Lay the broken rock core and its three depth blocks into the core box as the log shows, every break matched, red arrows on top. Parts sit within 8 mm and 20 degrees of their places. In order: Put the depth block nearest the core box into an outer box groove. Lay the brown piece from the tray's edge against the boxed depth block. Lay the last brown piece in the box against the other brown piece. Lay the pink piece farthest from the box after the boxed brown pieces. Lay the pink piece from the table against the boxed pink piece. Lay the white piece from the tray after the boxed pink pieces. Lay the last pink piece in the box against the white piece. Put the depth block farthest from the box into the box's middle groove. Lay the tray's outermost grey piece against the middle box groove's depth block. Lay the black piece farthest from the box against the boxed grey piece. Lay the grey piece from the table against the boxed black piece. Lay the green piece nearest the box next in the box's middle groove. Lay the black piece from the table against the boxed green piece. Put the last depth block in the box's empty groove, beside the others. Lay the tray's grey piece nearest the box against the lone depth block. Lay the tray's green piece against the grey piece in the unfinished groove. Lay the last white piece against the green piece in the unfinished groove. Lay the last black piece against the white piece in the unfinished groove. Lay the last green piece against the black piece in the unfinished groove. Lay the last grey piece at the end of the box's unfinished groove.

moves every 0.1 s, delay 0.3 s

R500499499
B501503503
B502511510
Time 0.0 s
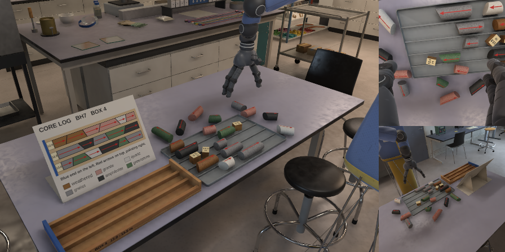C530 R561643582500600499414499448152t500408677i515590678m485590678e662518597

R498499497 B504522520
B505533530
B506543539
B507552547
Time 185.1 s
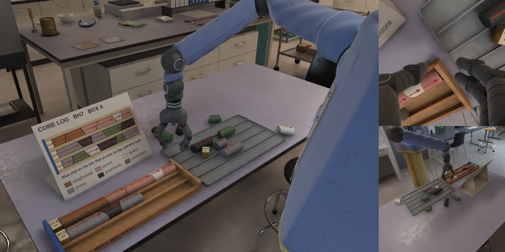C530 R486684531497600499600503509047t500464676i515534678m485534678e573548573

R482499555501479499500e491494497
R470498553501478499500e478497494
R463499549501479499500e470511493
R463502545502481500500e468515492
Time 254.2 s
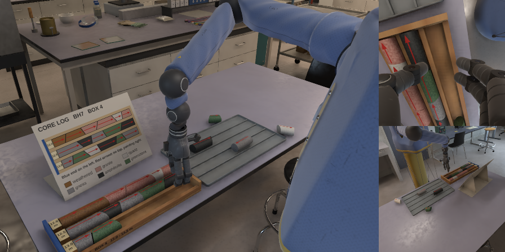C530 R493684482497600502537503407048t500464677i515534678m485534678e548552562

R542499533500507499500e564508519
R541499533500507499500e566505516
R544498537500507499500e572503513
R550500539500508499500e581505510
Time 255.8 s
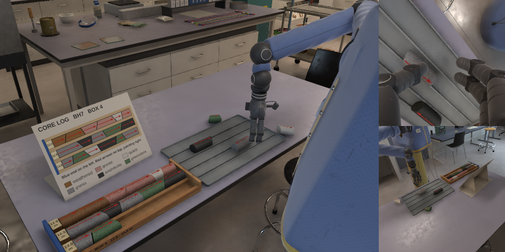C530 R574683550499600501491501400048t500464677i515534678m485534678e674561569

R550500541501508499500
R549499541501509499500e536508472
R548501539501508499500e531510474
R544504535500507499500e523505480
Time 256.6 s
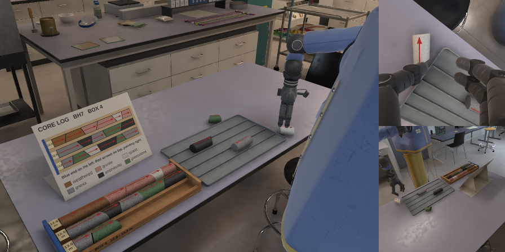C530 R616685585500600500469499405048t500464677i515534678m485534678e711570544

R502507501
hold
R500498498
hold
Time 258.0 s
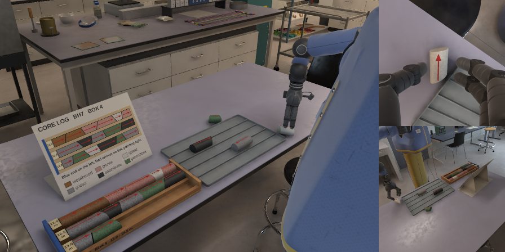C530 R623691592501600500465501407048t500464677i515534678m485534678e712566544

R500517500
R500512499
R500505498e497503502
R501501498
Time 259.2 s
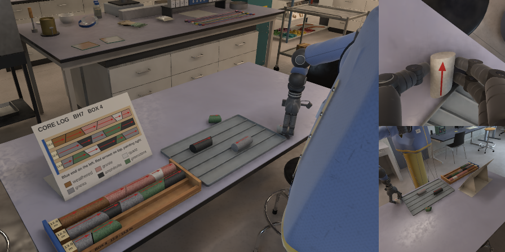C530 R624703594499600500467500406039t500469677i515530678m485531678e708566547

Rt500530487i500477492m500476492
Rt500529488
R500496498t500529488i500476492m500476492
R500489498
R500479499
R499467499500499500500
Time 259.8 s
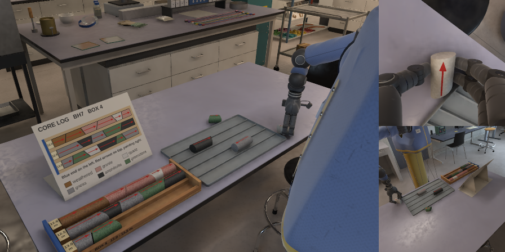C530 R624704594499600500467500406036t500471676i515529678m485530678e708566547

R497459496e509502492
R487461488500497500500e503503497
R476468479500495499500e496501504
R466478471500493499500e487498512
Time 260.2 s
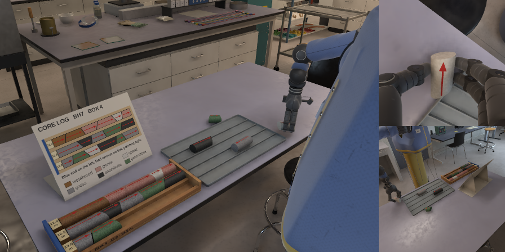C530 R624696594499600500467500406036t500471676i515529678m485530678e711565545

R459487466500493500500e482498516
R457494463500493500500e474498521
R457497462500493500500e470498523
R457498462499492500500
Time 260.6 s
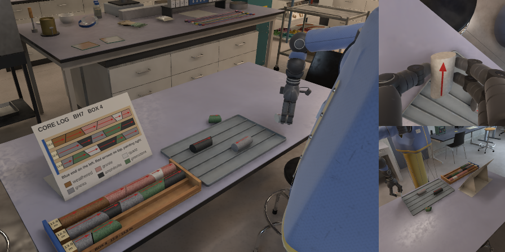C530 R615683586500600501473500404036t500471676i515529678m485530678e710566545

R458497463499492500500
R458497463499493501500
R458497463500493501500
R458497463500493500500
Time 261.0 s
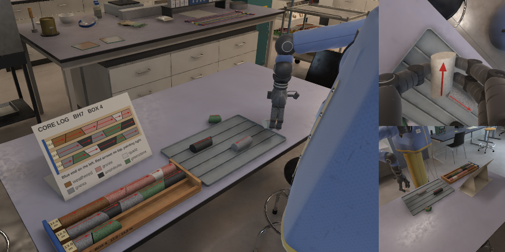C530 R597683571500600501483501401036t500471676i515529678m485530678e698564554

R458497462499492500500
R458498463499492501500
R458498463500493501500e447497521
R458497463500493500500e441495520
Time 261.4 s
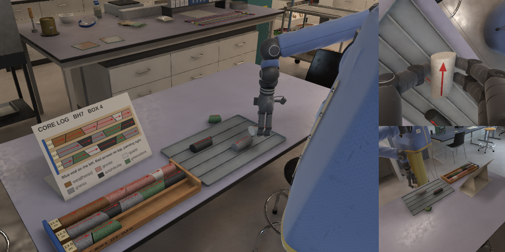C530 R579682556500600501494501400036t500471676i515529678m485530678e680562565

R458497464500493500500e440496517
R458498462499492500500e439496515
R458497462499492501500
R458497462500493501500
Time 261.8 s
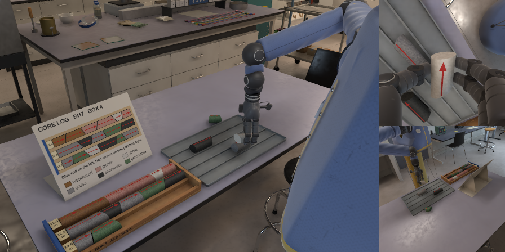C530 R562682541500600501504501400036t500471676i515529678m485530678e657561575

R459498462500493500500
R457497463500493500500e434499502
R458497464499493500500e437497498
R458498463499493501500e440498495
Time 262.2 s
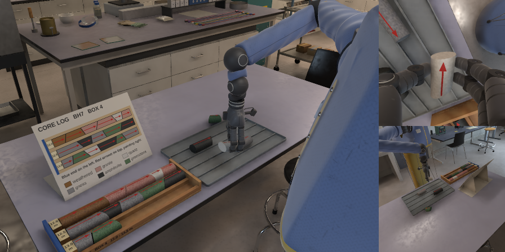C530 R544683526500600501515501401036t500471676i515529678m485530678e628560580

R459498463500492501500
R458497463500492501500
R458498463500493500500e438499486
R459498463500493500500e437486481
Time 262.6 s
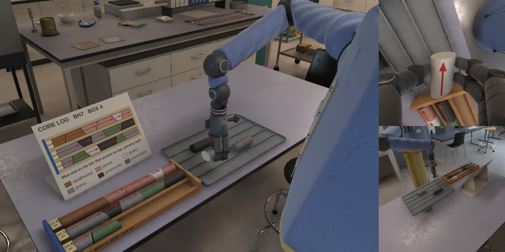C530 R526683511500600500525500403036t500471676i515529678m485530678e599559580

R458497463500493501500e439484478
R458496463500493501500e444492476
R458497463500492501500e449500476
R459499463500492500500e452504475
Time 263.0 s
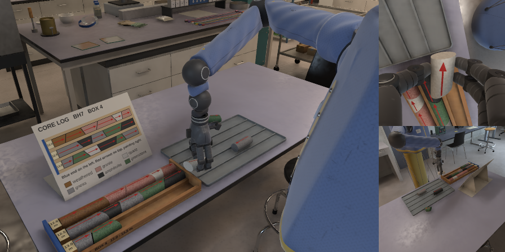C530 R508683495501600500536500407036t500471676i515529678m485530678e570557573

R459498464500493500500e454503473
R458497463500493501500e457501473
R458497463500493501500e458501470
R458497462500493501500e458501467
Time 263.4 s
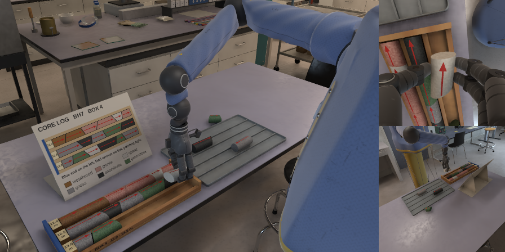C530 R491683480500600501546500411036t500471676i515529678m485530678e546555562

R459499463500493500500e460503466
R458498464500493501500e463501466
R460502465500493501500
R464506468500494501500
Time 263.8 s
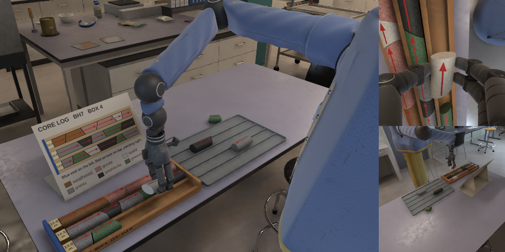C530 R473683465501600501554500416036t500471676i515529678m485530678e527555548

R471509474500495501500
R482513482
R491513491500498501500
R497507497
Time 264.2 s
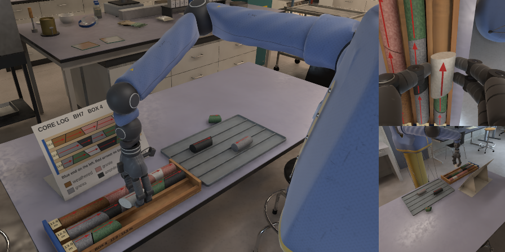C530 R456684451501600501562500422036t500471676i515529678m485530678e511557533

hold
hold
hold
hold
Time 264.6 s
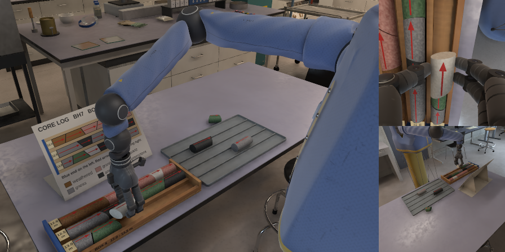C530 R450689446501600501565500424036t500471676i515529678m485530678e507561527

R501499498
hold
hold
hold
R500505500500501502500
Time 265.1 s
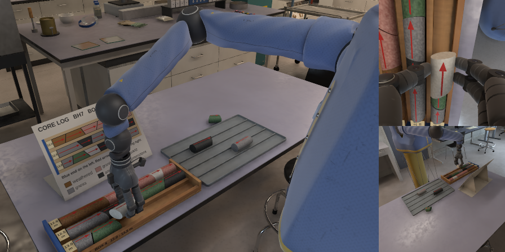C530 R450689446500600501565500424036t500471676i515529678m485530678e507561528

R500512501500501503500
R500516500501500503500t500528489m500475491e501510501
R498514498501500503500e498508497
R497510496
R497507496
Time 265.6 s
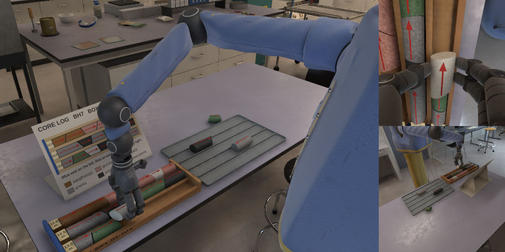C530 R450692446498600500564502424036t500471676i515529678m485530678e507563528

R499503497500500501500
R501500498
hold
hold
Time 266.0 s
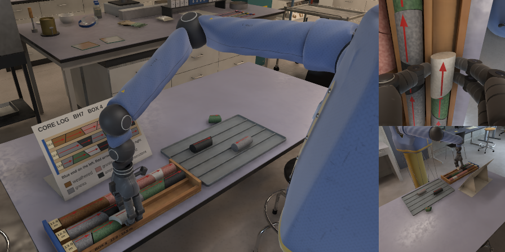C530 R449698446496600501564504424036t500471676i515529678m485529678e506566527

hold
Rt500514496i500488497m500487497
Rt500501500i500499500m500499500
Rt500499500i500501500m500501500
Rt500498500i500503500m500503500
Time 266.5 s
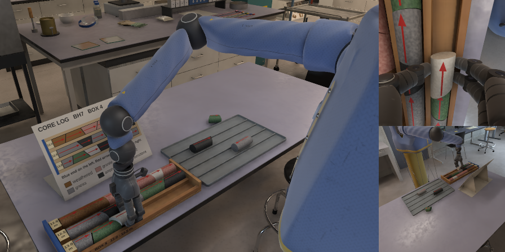C530 R449698446495600501564504424036t500471676i515529678m485529678e506566527

Rt500497500i500504500m500504500
R500499499
Rt500496500
hold
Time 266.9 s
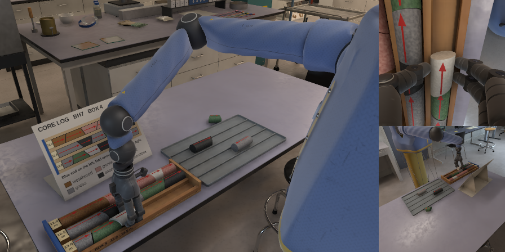C530 R449698445495600501564504424040t500469677i515531678m485531678e506566527

Rt500496500
Rt500496500
Rt500495500
R500498499
R500491499t500495501
R500481500t500495501
R504472506
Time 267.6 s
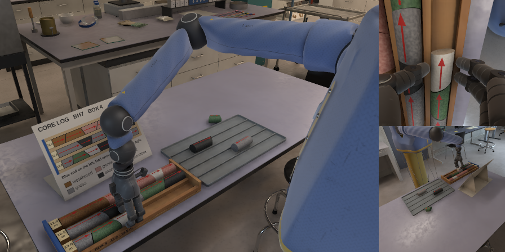C530 R449698445495600501564504424045t500467676i515534678m485534678e506566527

R511467516t500501500
R519471531
R528481545500501499500e535483537
R534490555e545488544
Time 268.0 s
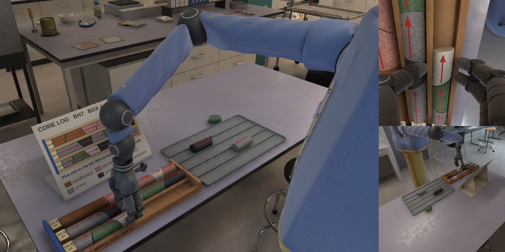C530 R450692446495600501564504424050t500462676i515534678m485534678e508562529

R535496558e549495543
R535500559500501498500e551497541
R535499558e553496539
R535498558e555496536
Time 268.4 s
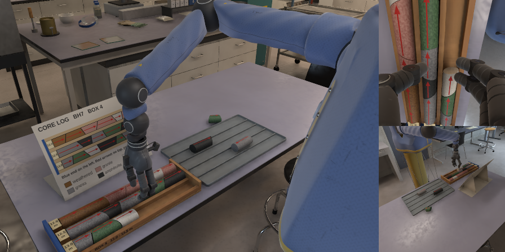C530 R460683464495600501564504423048t500464676i515534678m485534678e522554544

R536499558500500498500e558498534
R536500559e560499531
R535498560500501499500e560497527
R536499559e561499524
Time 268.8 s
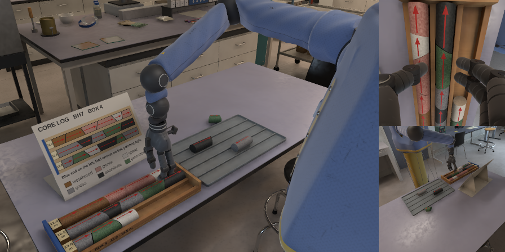C530 R475683489496600501563503422048t500464676i515534678m485534678e545552561

R535498559500501499500e561498521
R535499558
R534498558501501499500
R535500558501501498500e554500511
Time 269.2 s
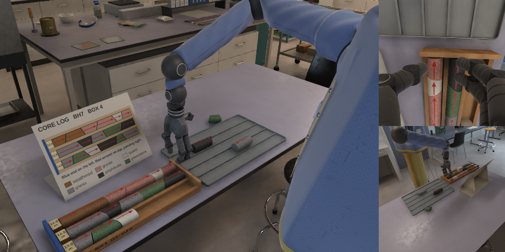C530 R489683515497600500563502422048t500464676i515534678m485534678e571551573

R534500557e551499508
R531503551e543502505
R526507542500501499500
R518512529
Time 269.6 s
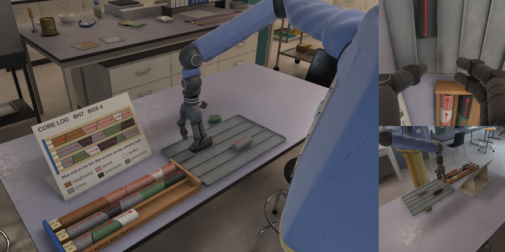C530 R504684540499600500562501421048t500464676i515534678m485534678e595551579

R511514517
R505511507
hold
R500499499
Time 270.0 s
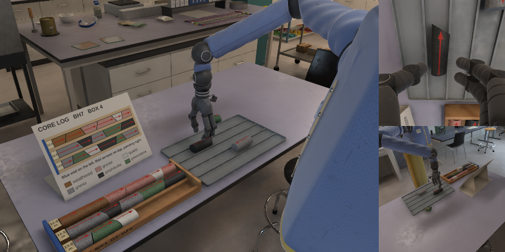C530 R515687559500600499561500421048t500464676i515534678m485534678e610552580

hold
hold
R500508498i500501500
R500517498
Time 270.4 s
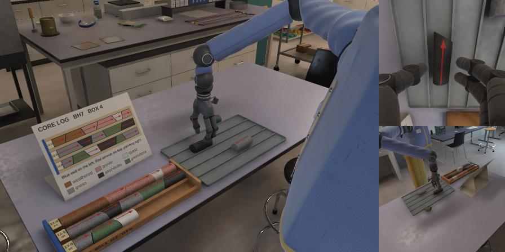C530 R516690561500600500561500421048t500464676i515534678m485534678e611554580

R500523498501500500500
R499522499
R500519498e492508500
R500512498
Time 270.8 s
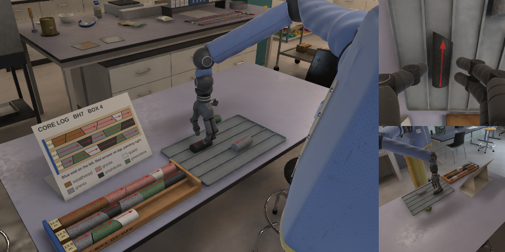C530 R516694560500600500561500421048t500464676i515534678m485534678e610556580

R501506498
hold
hold
hold
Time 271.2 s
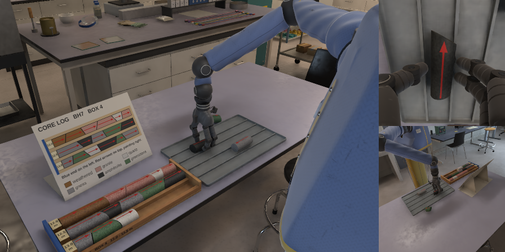C530 R516702560500600501561500421049t500464676i515535678m485534678e606559580

R500498499
hold
R500497499
hold
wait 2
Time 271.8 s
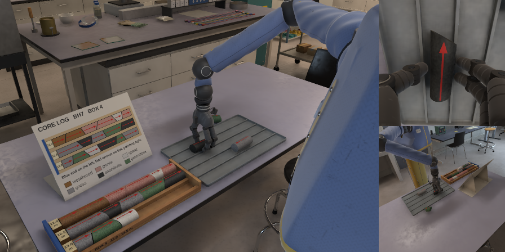C530 R516703560500600501561501421049t500464676i515535678m485534678e606559580

Rt500504500i500495500m500494500
hold
Rt500504500
Rt500504500i500495500m500499499
Rt500504500i500495500
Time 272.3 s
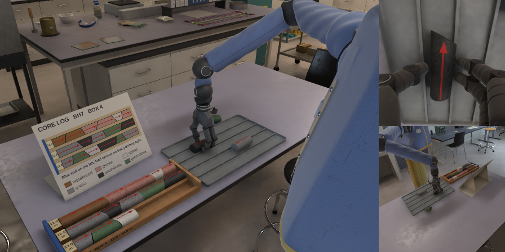C530 R516703560500600501561501421045t500465676i515533678m485532678e606559580

Rt500504499i500497499m500495499
Rt500515495i500488496m500486496
Rt500525490i500480493m500477493
Rt500528488i500477492m500476492
Rt500528489
R500493499m500476492
R500485499
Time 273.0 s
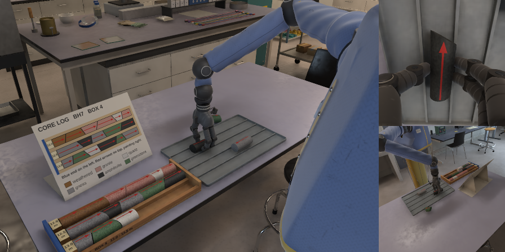C530 R516703560500600501561501421037t500470676i515529678m485529678e606559580

R500473498
R500461497
R495457489e501483499
R488463475e487485498
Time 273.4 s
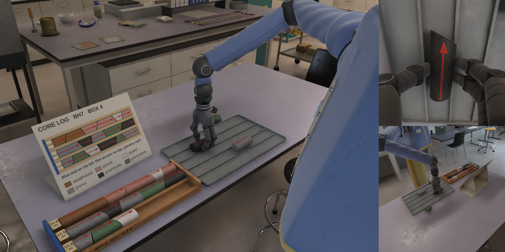C530 R516701560500600501561501421036t500471675i515529677m485529678e607558580

R482474462500499499500e476489498
R478483454e464494496
R476492450e459498495
R476497449e457503493
